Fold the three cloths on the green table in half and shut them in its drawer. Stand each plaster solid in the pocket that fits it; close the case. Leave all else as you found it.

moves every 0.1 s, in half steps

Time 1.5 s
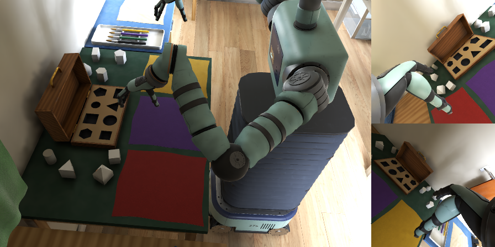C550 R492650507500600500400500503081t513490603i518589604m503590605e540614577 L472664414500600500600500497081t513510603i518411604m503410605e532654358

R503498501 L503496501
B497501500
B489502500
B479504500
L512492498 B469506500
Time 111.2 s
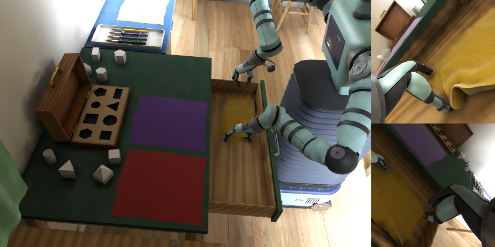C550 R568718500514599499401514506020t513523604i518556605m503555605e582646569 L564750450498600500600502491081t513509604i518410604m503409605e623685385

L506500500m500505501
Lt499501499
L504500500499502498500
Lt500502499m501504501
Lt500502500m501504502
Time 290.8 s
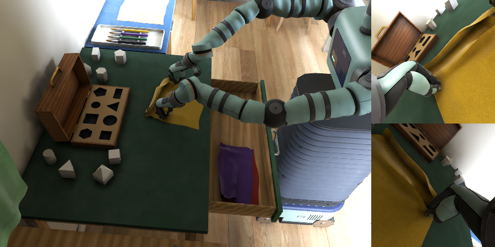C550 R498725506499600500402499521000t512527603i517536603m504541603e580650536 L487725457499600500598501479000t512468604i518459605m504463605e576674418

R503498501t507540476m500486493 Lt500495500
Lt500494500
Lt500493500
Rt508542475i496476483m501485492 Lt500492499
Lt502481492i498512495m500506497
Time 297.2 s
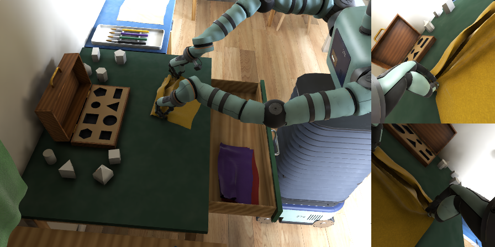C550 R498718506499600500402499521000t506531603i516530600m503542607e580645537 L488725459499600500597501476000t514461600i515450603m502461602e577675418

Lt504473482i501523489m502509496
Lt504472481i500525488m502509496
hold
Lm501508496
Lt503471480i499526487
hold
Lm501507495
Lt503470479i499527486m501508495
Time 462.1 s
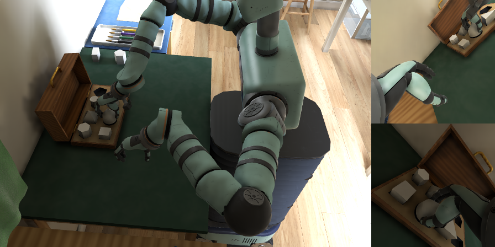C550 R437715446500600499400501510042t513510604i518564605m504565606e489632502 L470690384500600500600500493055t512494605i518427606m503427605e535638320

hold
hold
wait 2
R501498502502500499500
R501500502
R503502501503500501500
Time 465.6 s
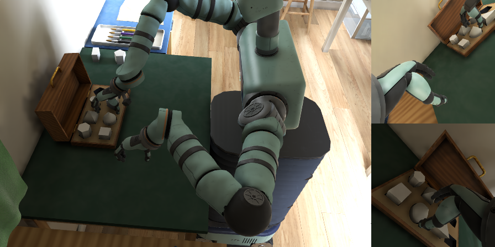C550 R437709448500600501400500510057t513504605i518574605m503574606e490627504 L470690384500600500600500493055t512494605i518427606m503427605e535638320

R502470568
R503480580500502500500
R501488587500504500500
R503492591
R502496594500504500500
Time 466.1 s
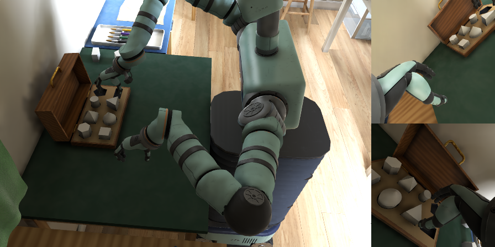C550 R436704470499600500401499512057t513504605i518574605m503574606e494622522 L470690384500600500600500493055t512494605i518427606m503427605e535638320

R502498595
R501498598500504500500
R501496598
R500496596502504499500
R500496596502506499500
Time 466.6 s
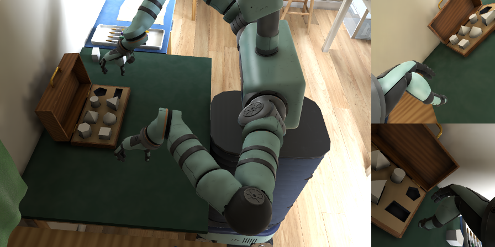C550 R436704497499600500401500516057t513504605i518574605m503574606e501621542 L470690384500600500600500493055t512494605i518427606m503427605e535638320

R500498594
R498498591500502500500
R499498586500504500500
R500500579
R498502574500502500500
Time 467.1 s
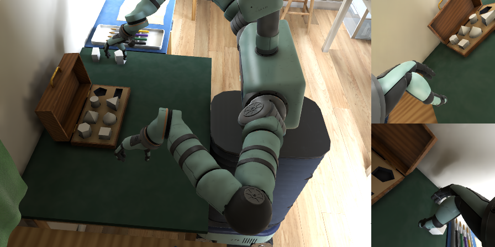C550 R435705521500600500402500519057t513504605i518574605m503574606e510623555 L470690384500600500600500493055t512494605i518427606m503427605e535638320

R498506574500504500500
R497510572
R498516563e514526525
R499522543500502500500
R501528525
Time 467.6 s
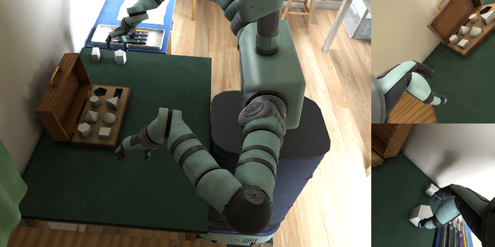C550 R434709539500600499402500521057t513504605i518574605m503574606e515628562 L470690384500600500600500493055t512494605i518427606m503427605e535638320

R502532512
R501534504
R502528499
R502520499
R503510501
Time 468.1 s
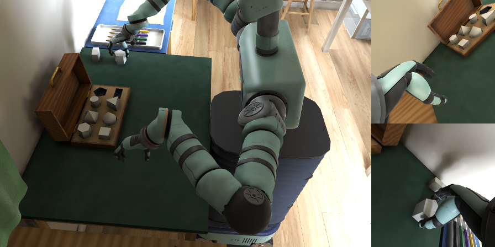C550 R434718540500600500402500521057t513504605i518574605m503574606e513633562 L470690384500600500600500493055t512494605i518427606m503427605e535638320

hold
hold
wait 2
R501496497
hold
hold
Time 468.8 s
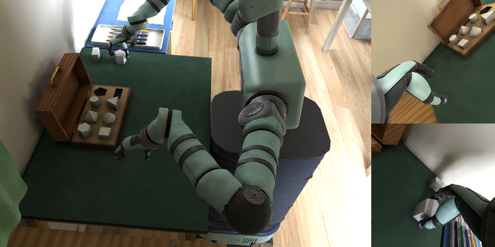C550 R434718540500600500402500521057t513504605i518574605m503574606e513633562 L470690384500600500600500493055t512494605i518427606m503427605e535638320

hold
Rt500504500i500496500m500495500
hold
Rt500504500i500496500m500495500
Rt500504500i500496500m500495500
Rt500504500i500495500m500494500
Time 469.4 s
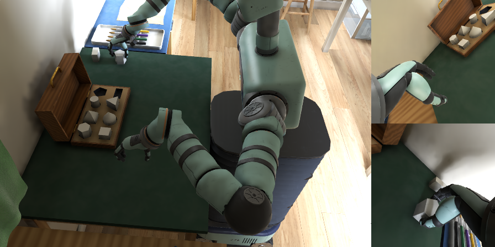C550 R434718540500600500402500521047t513509605i518569605m503568606e513633562 L470690384500600500600500493055t512494605i518427606m503427605e535638320

Rt500504500i500495500m500494500
Rt500504500i500495500m500494500
Rt500499500i500495500m500499500
Ri500495500m500500499
Rt500503500i500499500m500497499
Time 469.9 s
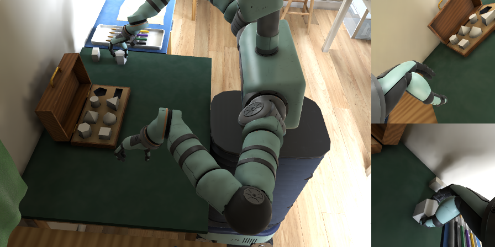C550 R434718540500600500402500521042t513509605i518563606m503564606e513633562 L470690384500600500600500493055t512494605i518427606m503427605e535638320

Rt500510499i500497499m500495499
Rt501516498i500494499m500494499
Rt501516498i500492499
Rt500513499m500494499
Rt500510499i499494499
hold
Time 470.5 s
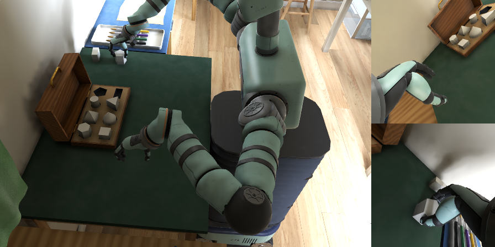C550 R434718540500600500402500521039t513511605i518563606m503563606e513633562 L470690384500600500600500493055t512494605i518427606m503427605e535638320

hold
R502486499t500511499m501495499
R503474497
R503462490501498502500
R501458480501496502500
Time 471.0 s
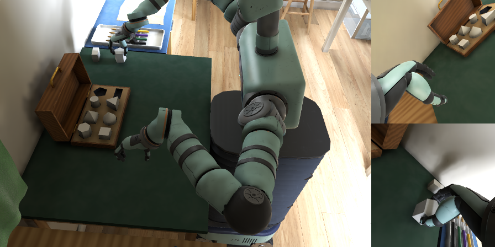C550 R434714539500600500402500520039t513511605i517562605m503563606e514631562 L470690384500600500600500493055t512494605i518427606m503427605e535638320

R497466458500496500500t500513498i500494499
R493478438500494500500t500514498i500493499m500494498
R492484428500494500500t500516498i500492499
R494488427500496500500m500493498
R494492427500496500500
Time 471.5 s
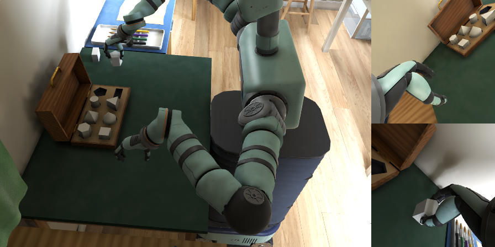C550 R432708523500600500401500516039t513511605i518562606m503563606e509628556 L469690384500600500600500493055t512494605i518427606m503427605e535638320

R493492426500494500500i499492498m501493498
R492492428498494501500
R490494429498494501500e467498453
R490496429500494500500
R490496429500494500500
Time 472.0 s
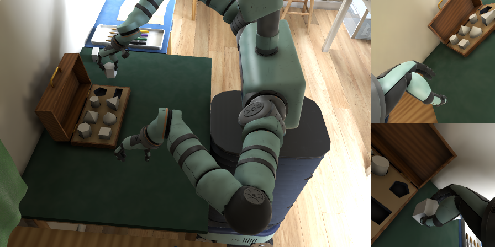C550 R429708502500600500401500511039t513511605i518562605m503562606e500627544 L470690384500600500600500493055t512494605i518427606m503427605e535638320

R485494428498494501500
R482496432498494501500
R479498444500494500500
R475500456
R479504474498498501500
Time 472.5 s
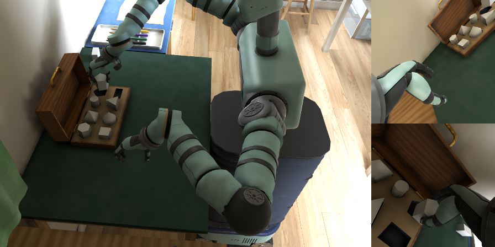C550 R423708485501600500400501506039t513511605i518562605m503562606e493629531 L470690384500600500600500493055t512494605i518427606m503427605e535638320

R489508487499498503500
R496510495
R501512502
hold
R503500501
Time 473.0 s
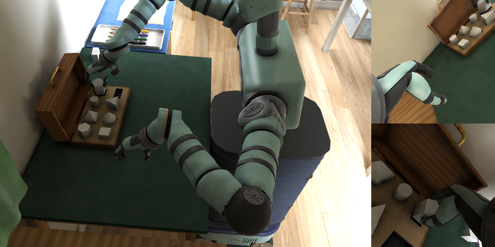C550 R421711483500600499400500505039t513511605i518562605m503562606e492632529 L470690384500600500600500493055t512494605i518427606m503427605e535638320

hold
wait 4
R504496505
hold
hold
hold
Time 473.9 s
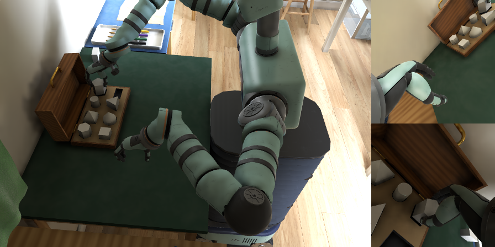C550 R421711483499600499400500505039t513511605i518562605m503562606e492632530 L470690384500600500600500493055t512494605i518427606m503427605e535638320

R503498501502500499500
R503498503
R503498503502500499500
hold
R503500501
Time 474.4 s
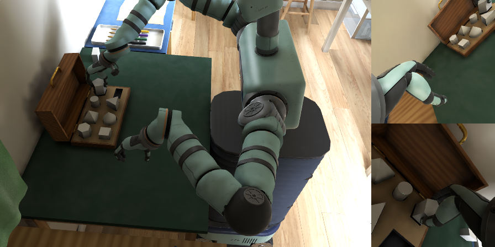C550 R421712484500600501400500505039t513511605i518562605m503562606e492632529 L470690384500600500600500493055t512494605i518427606m503427605e535638320

R501502502500502500500
R501504504
R503506503
R503508501
R503510501
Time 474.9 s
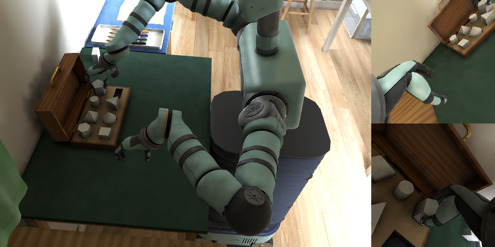C550 R421714483500600501400500506039t513511605i518563605m503562605e491634528 L470690384500600500600500493055t512494605i518427606m503427605e535637320

R503514503
R503512503
R503504503
hold
hold
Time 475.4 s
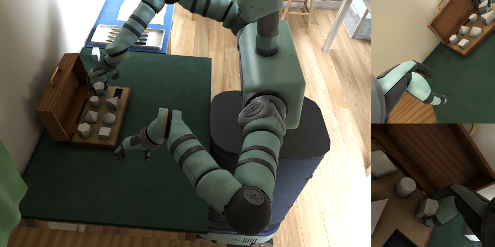C550 R421716484500600501400500506039t513511605i518562605m503562605e491635528 L470690384500600500600500493055t512494605i518427606m503427605e535638320

hold
Rt501511498i500494499m500495498
Rt500504500i500498500m500498500
R503498501t500499500i500501500m500501500
Rt500499500i500501500m500501500
Rt500498500i500502500m500502500
Rt500498500i500502500m500502500
Rt500495500i500507500m500508500
Ri500508500m500508500
Rt500498500i500506500
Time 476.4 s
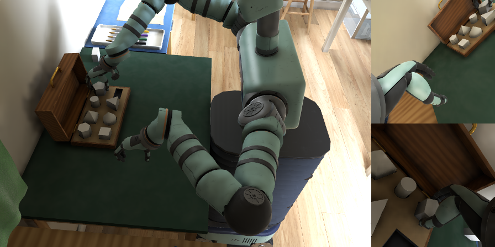C550 R421717484500600501400500506051t513506605i518570605m503570606e491635528 L470690384500600500600500493055t512494605i518427606m503427605e535638320

hold
Rt500501500
hold
hold
R503486501
R503472503
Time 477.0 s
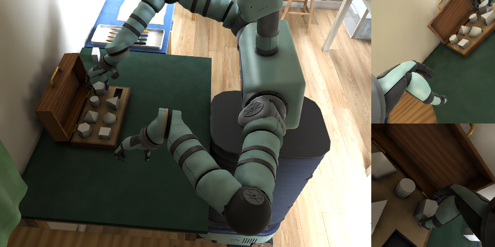C550 R421715484500600501400500506054t513506605i518572605m503573605e491635528 L470690384500600500600500493055t512494605i518427606m503427605e535638320

R508460505
R515456511503498501500
R525466527
R532478545504500499500
R524490562506498500500
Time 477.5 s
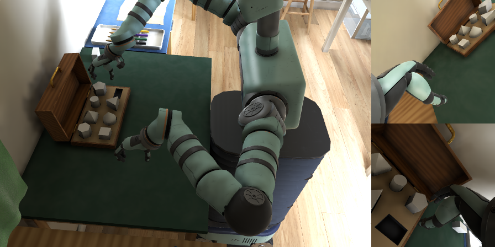C550 R426707491500600504400500504054t513506605i518572605m503573605e495627534 L470690384500600500600500493055t512494605i518427606m503427605e535638320

R507494574509496501500
R497498581510496498500
R491498583510496498500
R487498584508496499500
R482498582508496499500
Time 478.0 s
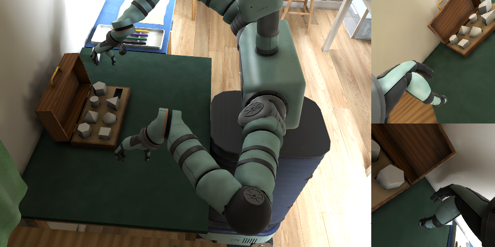C550 R423707514500599512400500500054t513506605i518572605m503573605e501627545 L470690384500600500600500493055t512494605i518427606m503427605e535638320

R472498579507496502500
R465502576505496502500
R460504575504494500500
R459504571506494500500
R460506563507496502500
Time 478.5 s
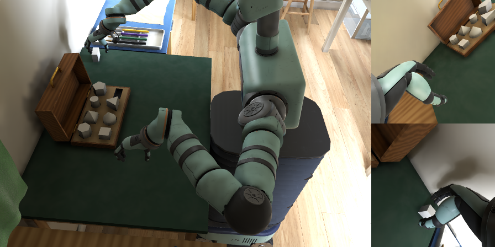C550 R412708534500598518400500495054t513506605i518572605m503573605e501633549 L470690384500600500600500493055t512494605i518427606m503427605e535638320

R465510554505496502500
R475514542505496502500
R485522527
R493528516503498501500
R498532507
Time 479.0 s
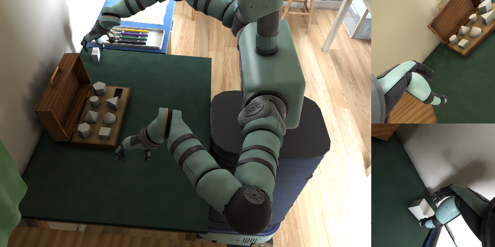C550 R407715543498598521400500492054t513506605i518572605m503573605e498642547 L470690384500600500600500493055t512494605i518427606m503427605e535637320

R501528504
R501520504
R503510501
hold
R504496499
hold
